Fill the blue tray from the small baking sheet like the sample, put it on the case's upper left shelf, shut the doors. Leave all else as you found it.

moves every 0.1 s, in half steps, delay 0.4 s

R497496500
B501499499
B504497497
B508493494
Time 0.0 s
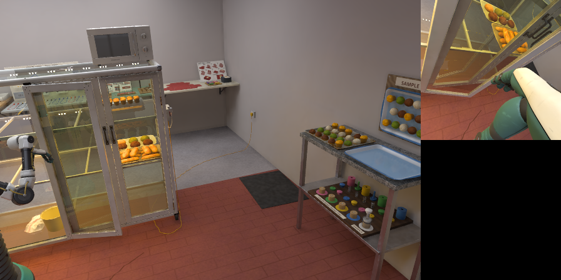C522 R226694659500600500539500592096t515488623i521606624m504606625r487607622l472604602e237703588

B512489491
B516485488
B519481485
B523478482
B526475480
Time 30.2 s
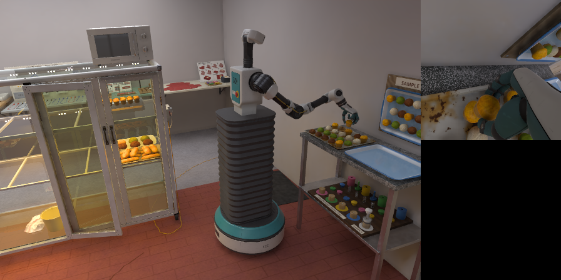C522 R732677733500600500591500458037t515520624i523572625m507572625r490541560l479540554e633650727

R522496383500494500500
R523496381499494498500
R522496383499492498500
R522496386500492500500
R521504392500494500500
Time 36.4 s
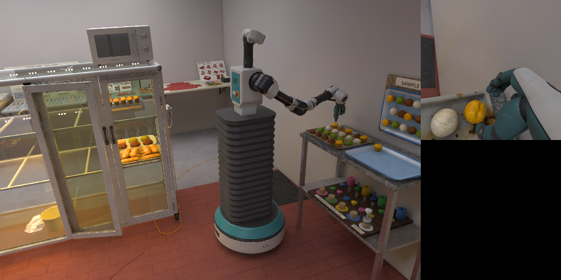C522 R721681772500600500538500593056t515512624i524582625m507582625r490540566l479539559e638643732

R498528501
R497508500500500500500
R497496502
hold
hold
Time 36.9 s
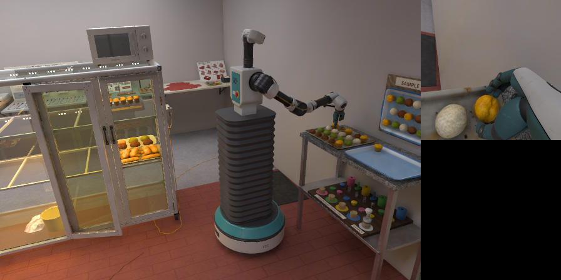C522 R721694772500600500538500593053t515513624i524581626m507581625r490540566l479539559e637644732

Rt500505500i500495500m500495500
hold
Ri500495500m500495500
Rt500504500i500495500m500496500
Ri500494500m500496500
Rt500504500i500494500m500496500
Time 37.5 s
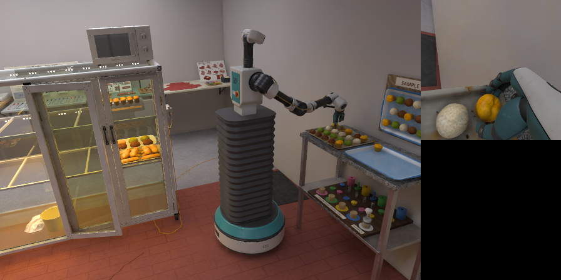C522 R721694772500600500538500593048t515515624i524578626m507578625r490540566l479539559e637643732

Rt500499500i500500499m500495500
Rt500503500i500498500m499500500
Rt501507499i499497499m500500499r500501498l500500498
Rm500501500r500500497
R497480500t500506499i500496499m500498499r500500497l500500497
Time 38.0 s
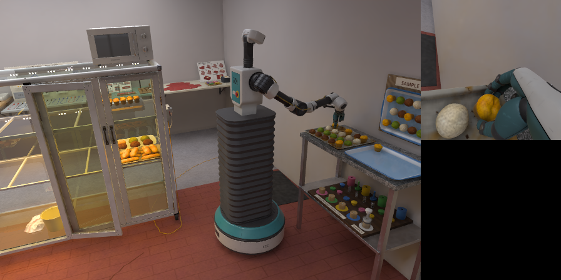C522 R721693772500600500538500593040t515518624i524572626m507573625r490540566l479539559e637643732

R497452500m500497500r500500497
R497426490l500501498
R493414470500502500500i499496500r500501498
R491428440500506500500l500501498
R488462410500510500500r500501498
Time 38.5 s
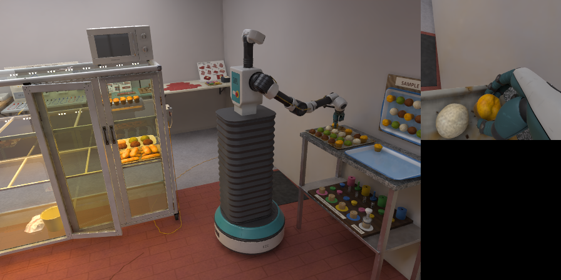C522 R721692772500600500538500593038t515519624i524572625m506573625r490540563l479539557e637644732

R485488393501514502500
R486498387501514502500t501506499i500496499m500498499
R487498389500512500500
R487498389498512501500
R485496390498514501500
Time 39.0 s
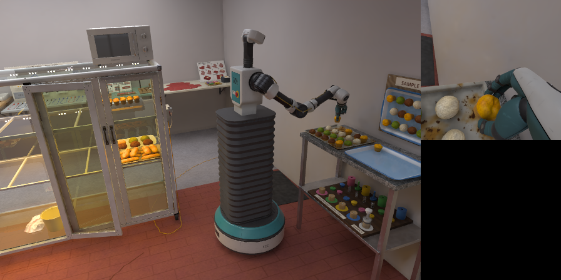C522 R720677758501600500542500591037t515520624i524571626m506572625r490541560l478540554e636650721

R485496390500514500500
R486498387500512500500
R487498389500512500500
R486496387500512500500
R485496390500512500500
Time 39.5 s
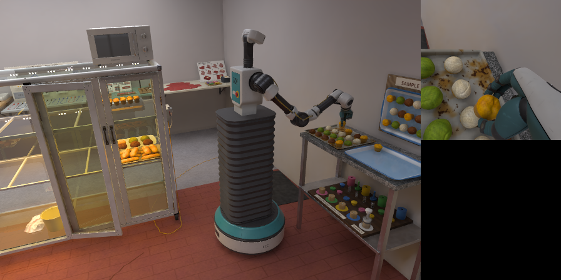C522 R717677730500600500553500585035t515521624i524571625m506571625r490541559l478540554e632655698

R485496390500512500500
R486496387500514500500
R487496389500514500500
R487498389500514500500
R485498390500512500500
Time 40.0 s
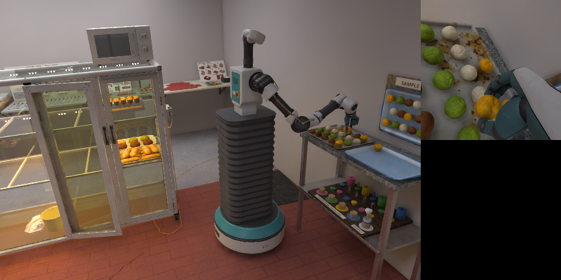C522 R714677702500600500561500579035t515521624i524570625m506571625r490541559l478540554e625652671

R485500390500514500500
R487508396498512501500
R488520410
R491522435
R495512469
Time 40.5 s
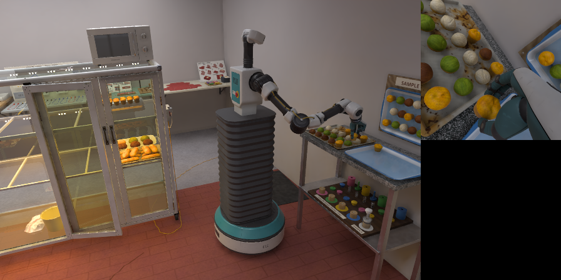C522 R711678670500600500571500570035t515521624i524570625m506571625r490541559l478540554e616639648

hold
hold
hold
hold
hold
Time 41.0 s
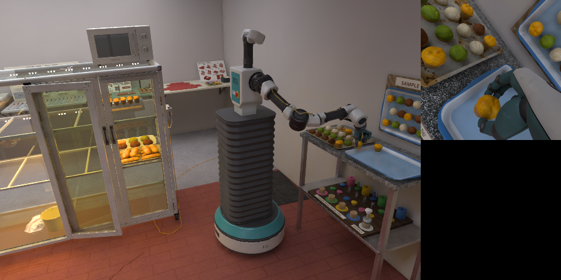C522 R710682656500600500573500568035t515521624i524570625m506571625r490541559l478540554e614634643

R497524502
R497550502
R498560504
R498548504
R498528504
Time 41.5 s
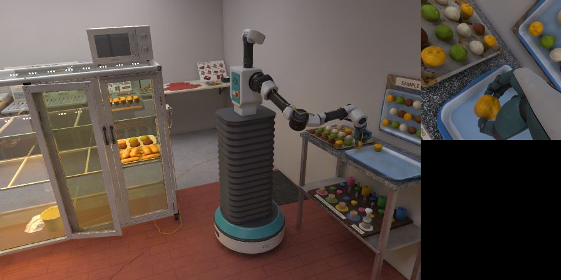C522 R710683657500600500573500568035t515521624i524570625m506571625r490541559l478540554e614635644

hold
hold
hold
Rt500502500i500498500m500499500
R498494501502500499500t500499500i500500501m500499500
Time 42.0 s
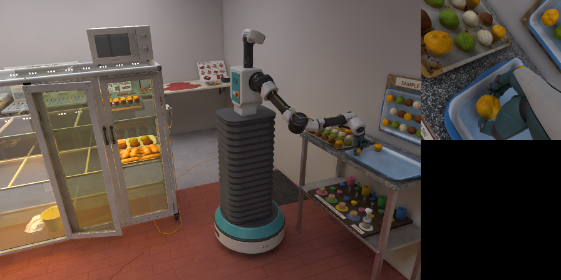C522 R710694657500600500573500568035t515521624i524570625m506571625r490541559l478540554e615640648

R498492501t500498500i500502500m500502500
R497486500t500496500i500504500m500505500
R497462502t500491500i500511499m500510500r500500502l500500501
R497438507m500509500r500499504l501499503
R499430526500506500500t500496500r500499505l501498503
R498440553500514500500l501499503
R500462583498522501500l500500502
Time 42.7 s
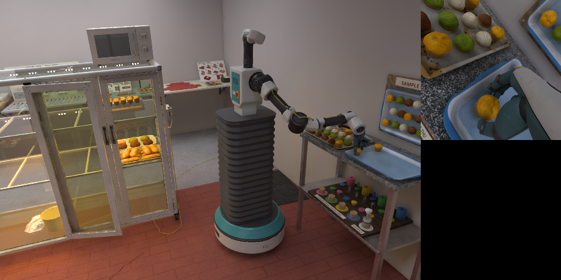C522 R710689657500600501573499568050t515514624i524578625m506578625r490541560l478540554e614638646

R504482605500526500500r500500502
R504496615500528500500l500500502
R505496617500530500500
R505496617500530500500
R505496617500530500500
